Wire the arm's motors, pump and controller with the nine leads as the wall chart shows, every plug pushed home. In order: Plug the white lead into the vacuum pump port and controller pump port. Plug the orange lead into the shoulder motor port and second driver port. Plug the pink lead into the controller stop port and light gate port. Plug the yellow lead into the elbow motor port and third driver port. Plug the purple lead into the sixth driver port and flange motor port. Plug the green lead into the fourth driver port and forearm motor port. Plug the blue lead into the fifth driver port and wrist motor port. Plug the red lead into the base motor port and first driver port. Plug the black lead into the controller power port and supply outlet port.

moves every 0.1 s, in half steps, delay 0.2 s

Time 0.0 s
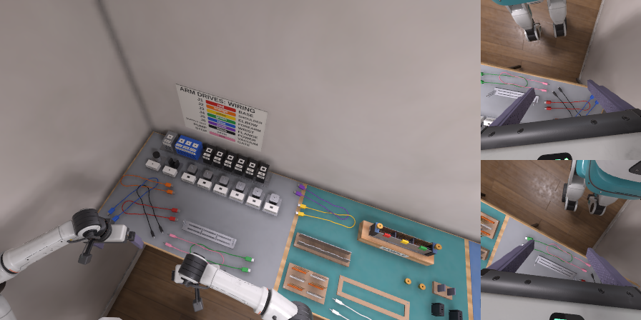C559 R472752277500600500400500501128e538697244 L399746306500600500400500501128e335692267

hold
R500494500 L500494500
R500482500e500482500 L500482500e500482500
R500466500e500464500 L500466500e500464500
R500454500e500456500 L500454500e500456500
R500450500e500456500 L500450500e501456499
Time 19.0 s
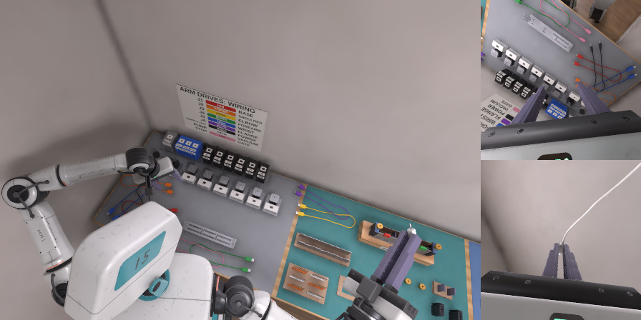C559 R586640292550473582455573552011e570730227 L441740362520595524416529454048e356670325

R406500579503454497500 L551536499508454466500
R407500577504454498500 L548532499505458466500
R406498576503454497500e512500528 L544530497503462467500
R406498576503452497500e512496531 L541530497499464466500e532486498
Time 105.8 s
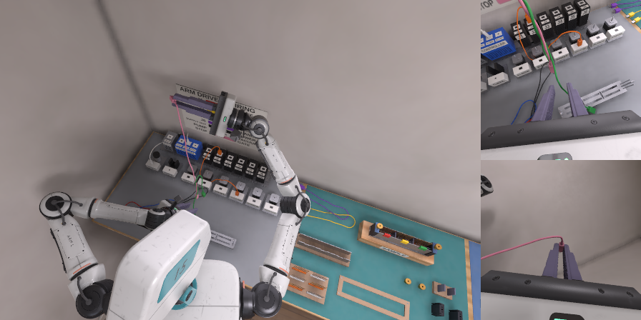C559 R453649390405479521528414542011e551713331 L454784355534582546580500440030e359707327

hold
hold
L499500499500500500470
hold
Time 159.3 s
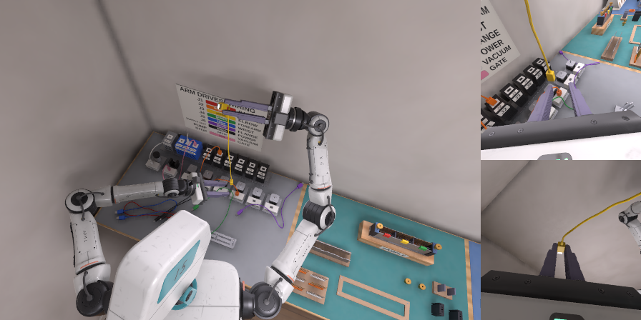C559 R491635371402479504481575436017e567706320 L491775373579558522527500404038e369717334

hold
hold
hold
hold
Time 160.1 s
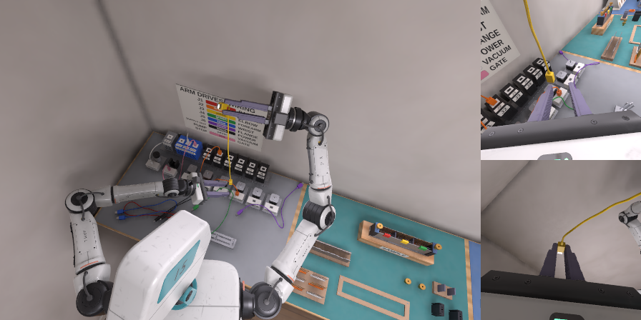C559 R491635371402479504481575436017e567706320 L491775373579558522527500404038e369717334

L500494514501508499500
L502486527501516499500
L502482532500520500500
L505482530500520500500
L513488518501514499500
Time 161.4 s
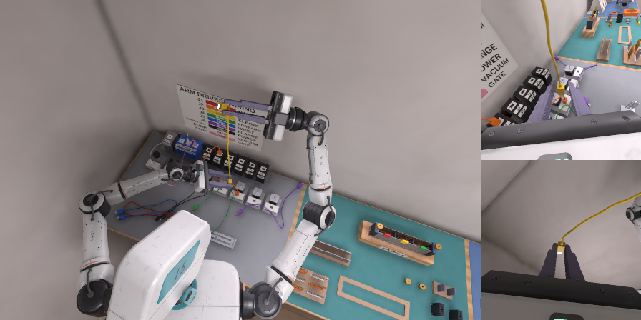C559 R491635371402479504481575436017e567706320 L496771381582557510512500401038e376726336

hold
hold
hold
hold
hold
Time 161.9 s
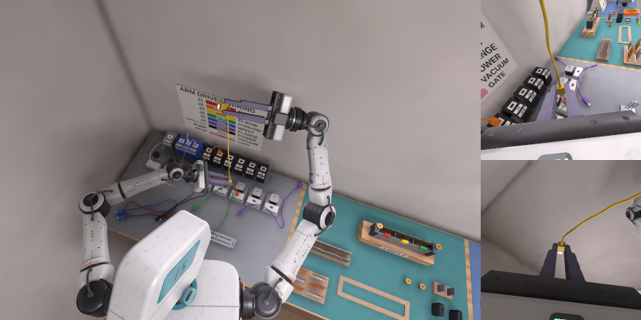C559 R491635371402479504481575436017e567706320 L496771381582557510512500401017e376726336

hold
Le503482503
Le504462504
Le506454506
Re501498499 Le509454503
Le511456503
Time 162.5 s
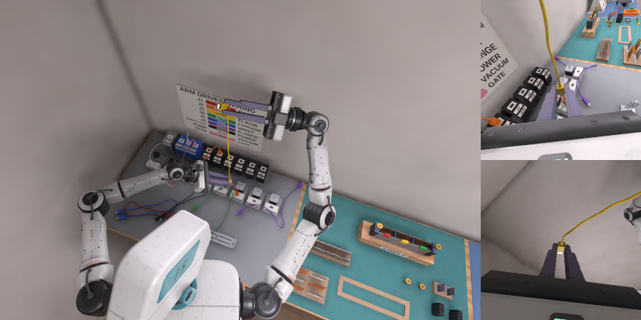C559 R491635371402479504481575436017e567705320 L496771380582557510512500401017e377720336

Le514460502
Le511462500
Le511468500
hold
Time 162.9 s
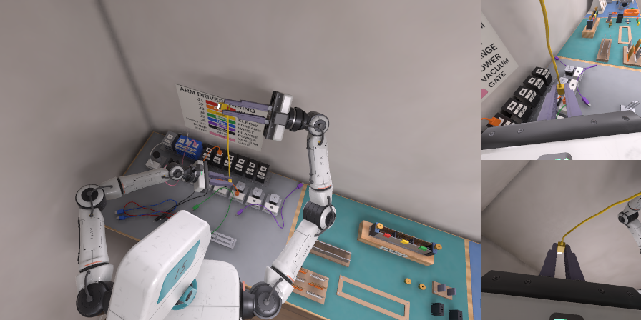C559 R491635371402479504481575436017e568705320 L496771381582557510512500401017e379711337

hold
hold
hold
R500508508498508490500 L492502506510498501500
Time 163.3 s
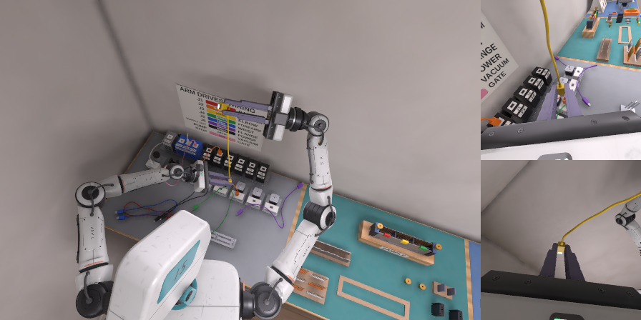C559 R491635371402479504481575436017e568705320 L496771381582557510512500401017e380709337

R502520518498516476500 L482504513526496502500
R506532528498524462500 L471506519541494503500
R509544537496532452500 L462508525552494506500
R514552541496538446500 L461506527557492510500
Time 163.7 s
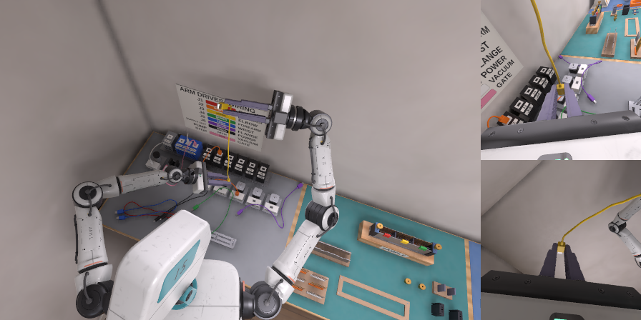C559 R491639375401495515487577437017e569699318 L492772383580555522514518403017e377705335

R519554541497538445500 L461506524557490513500e558406486
R524552536497534448500 L460504525553490514500e565426487
R519550535496530449500 L458504527549488516500e552460494
R516546535496530449500 L458504527549486519500e528492502
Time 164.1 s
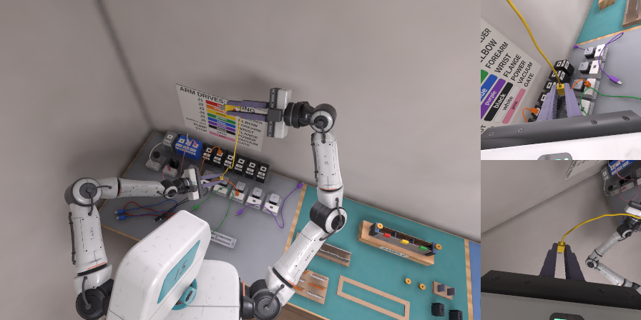C559 R496650383415534540501577436017e567686312 L483773388574546549516558420017e386689332

R519542535494532448500 L457506525550486523500e513516510
R525542535494534445500 L455508524549484527500e506530514
R528544535494532442500 L455506524549482530500e509538517
R529550533494532442500 L455506524548480531500e516546518
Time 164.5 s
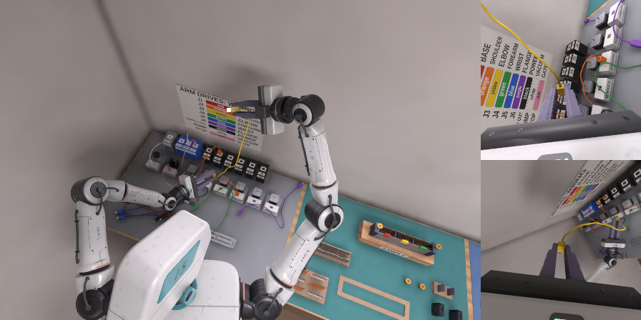C559 R500660391446564554515571431017e558674311 L474774394561534571511585449017e389691334

R528554532494530442500 L454504522545480529500e512548517
R526562530500520448500 L455506521523480514500e489548512
R522570532506504453500 L457510520500480492500e455546504
R521576531509490459500 L459514517478480471500e421554494
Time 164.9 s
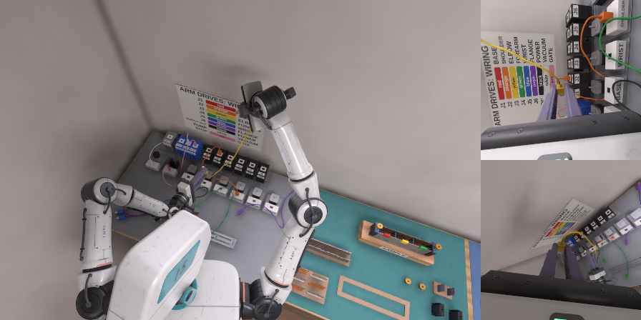C559 R506672398489580559528559424017e546668312 L464776399544521587500597476017e390700337

R518580531509480462500 L462518514466482457500e401562483
R514582529510476463500 L464518512461482452500e399566473
R514584529508476463500 L464518512462480450500e411568468
R515584531506476462500 L464518512463478451500e436548472
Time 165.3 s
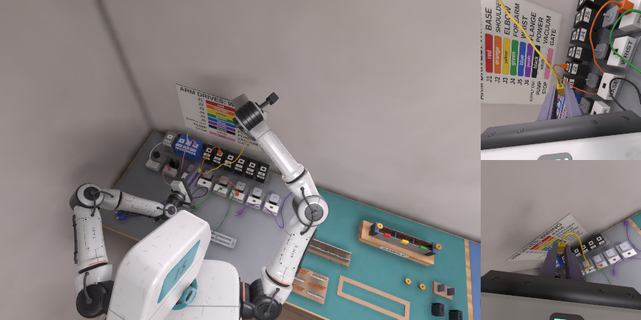C559 R511690405506576564554552434017e553674314 L455780402538530587531585457017e371713334

R515584531506478462500 L464522512463476451500
R515586528506480462500 L466524512462474453500
R515586525505480460500 L468526511463472454500
R513584524503480459500 L471530511463470454500
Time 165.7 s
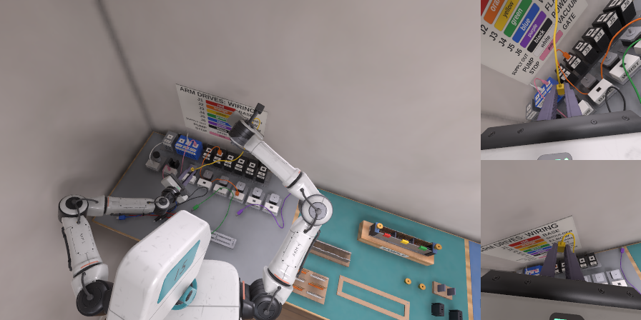C559 R514708412517570570577535447017e557681316 L447784405535542584566552446017e360721329

R511580524503482459500 L475534506465468456500
R508568518502484463500 L483536503468470461500
R506554511501486467500 L492536500472472465500
R504542507501492479500 L497532500484482479500
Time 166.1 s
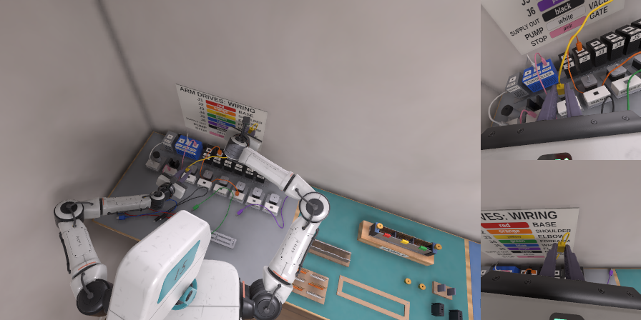C559 R517727417528561574591507460017e557686320 L442793407532554578590508458017e357726327

R503532503500496492500 L500526500493494493500
R501518501 L500514500499498499500
hold
hold
